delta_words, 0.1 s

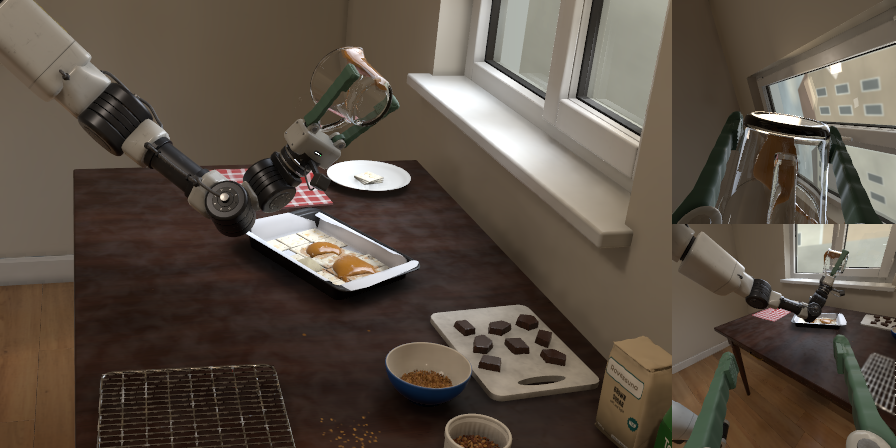R -557 502 1168, 56 17 81, 83 -11 -55, 124. L 86 422 1544, 66 -75 -2, 63 54 56, 105. Camera 794, 3 40 92, 100 -6 0

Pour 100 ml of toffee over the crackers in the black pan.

R left 1 L right 8 away 13 tipaway 8 ccw 9 tipleft 1 close 9
